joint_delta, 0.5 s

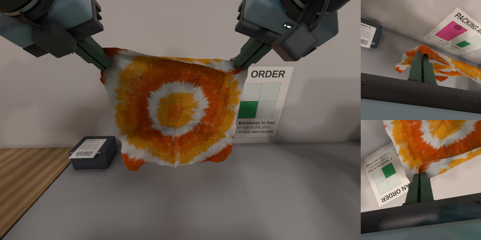R joints 155 34 -72 101 -102 88 -104, 573 -117 368, 77 20 -61, -1 95 31, 2. L joints 152 38 -67 102 78 -90 73, 575 147 368, 76 -21 -61, -1 -95 32, 2. Torso joints 257. Base. Head 0 24. Camera 251 0 391, 91 0 -41, 0 -100 0

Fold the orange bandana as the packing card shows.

R504515527514593550497501 L504503527513589447513499 E500500
